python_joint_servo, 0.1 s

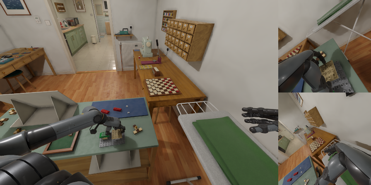R joints 11 70 3 114 -80 56 -122, 505 -163 397, -2 88 -47, 96 -11 -25, 96, tips 17 -13 122, 29 106 124, 6 107 125, -18 107 121. L joints -27 68 1 120 81 -45 -32, 401 369 59, -2 -3 -100, -74 67 0, 38, tips 17 -9 115, 27 -83 117, 6 -44 74, -13 -40 65. Torso joints 695. Camera 125 42 684, 69 39 -60, 49 -87 0
right.servo_j([0.186, 1.220, 0.052, 1.989, -1.395, 0.980, -2.123])
right.gripper.move(0.096)
right.move_thumb(0.017, -0.013, 0.122)
right.move_index(0.029, 0.106, 0.124)
right.move_middle(0.006, 0.107, 0.125)
right.move_ring(-0.018, 0.107, 0.121)
left.servo_j([-0.472, 1.181, 0.019, 2.097, 1.419, -0.794, -0.555])
left.gripper.move(0.038)
left.move_thumb(0.017, -0.009, 0.115)
left.move_index(0.027, -0.083, 0.117)
left.move_middle(0.006, -0.044, 0.074)
left.move_ring(-0.013, -0.040, 0.065)
torso.move(0.695)

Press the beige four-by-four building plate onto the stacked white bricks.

right.servo_j([0.183, 1.220, 0.056, 1.991, -1.394, 0.981, -2.124])
left.servo_j([-0.509, 1.210, 0.093, 2.146, 1.441, -0.823, -0.521])
left.gripper.move(0.041)
left.move_thumb(0.017, -0.008, 0.115)
left.move_index(0.027, -0.088, 0.119)
left.move_ring(-0.013, -0.040, 0.066)
